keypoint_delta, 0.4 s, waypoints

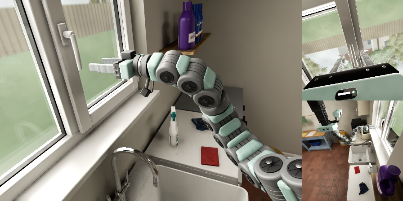R -183 172 618, -91 3 41, -41 0 -91, 55. Base. Camera 1694, -3 46 89, 100 6 0

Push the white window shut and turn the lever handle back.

R511499497498503499499501498 B500500500
